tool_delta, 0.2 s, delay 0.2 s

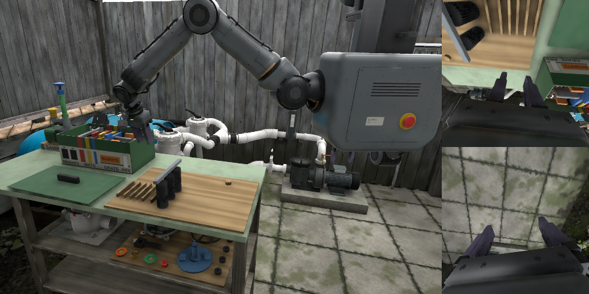R 702 591 1415, 0 100 0, -100 0 -7, 94. L -289 337 988, 14 94 32, -92 0 40, 36. Base. Camera 1373, 1 35 94, 100 -2 0

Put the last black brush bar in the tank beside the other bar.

R499501500500500500500 L500501499500500500500 B480406554
